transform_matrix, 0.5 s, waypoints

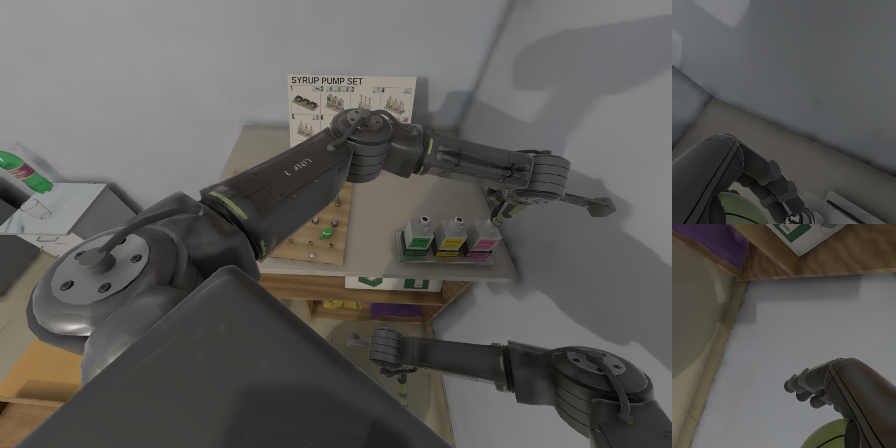R 241 -77 686, -35 -56 -75, 91 -4 -40, 96, tips 15 -12 123, 21 106 124, 4 106 125, -13 107 122, -28 104 102. L 613 -42 952, -1 -2 -100, -99 -10 1, 4, tips 15 -36 124, 24 -54 125, 6 -56 125, -10 -41 62, -21 -40 56. Base. Head 37 53. Camera 82 45 1420, 47 36 -80, 61 -79 0
right matrix: -0.198 0.914 -0.355 0.241 0.828 -0.038 -0.560 -0.077 -0.525 -0.404 -0.749 0.686; gripper: 0.096; thumb: 0.015 -0.012 0.123; index: 0.021 0.106 0.124; middle: 0.004 0.106 0.125; ring: -0.013 0.107 0.122; little: -0.028 0.104 0.102
left matrix: 0.103 -0.995 -0.013 0.613 -0.995 -0.102 -0.015 -0.042 0.014 0.015 -1.000 0.952; gripper: 0.004; thumb: 0.015 -0.036 0.124; index: 0.024 -0.054 0.125; middle: 0.006 -0.056 0.125; ring: -0.010 -0.041 0.062; little: -0.021 -0.040 0.056
base: 0.000 0.000 0.000
head: 0.653 0.929

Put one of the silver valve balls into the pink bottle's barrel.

right matrix: -0.199 0.912 -0.357 0.241 0.828 -0.038 -0.560 -0.077 -0.524 -0.408 -0.748 0.686
left matrix: 0.103 -0.995 -0.013 0.613 -0.995 -0.103 -0.015 -0.039 0.014 0.015 -1.000 0.950; gripper: 0.000; thumb: 0.014 -0.040 0.123; index: 0.024 -0.053 0.125; middle: 0.006 -0.054 0.125
